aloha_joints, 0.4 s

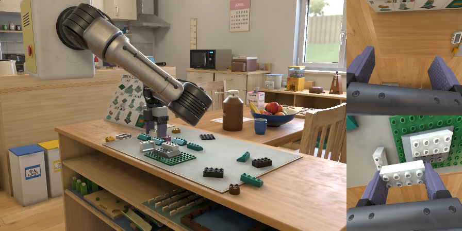R joints 46 35 -81 125 -129 96 74, 329 -100 95, 0 0 -100, 19 -98 0, 62. L joints -28 86 36 113 90 -98 21, 372 525 334, 0 0 -100, 0 -100 0, 94. Torso joints 579. Base. Camera -235 -1213 413, 49 85 -20, 87 -50 -1
[-0.495, 1.506, 0.629, 1.964, 1.570, -1.714, 0.358, 1.00, 0.806, 0.606, -1.415, 2.182, -2.253, 1.671, 1.294, 0.66, 0.579, 0.000, 0.000, 0.000]

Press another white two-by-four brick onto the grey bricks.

[-0.496, 1.507, 0.630, 1.964, 1.569, -1.715, 0.358, 1.00, 0.791, 0.749, -1.424, 2.199, -2.260, 1.574, 1.218, 0.54, 0.579, 0.000, 0.000, 0.000]
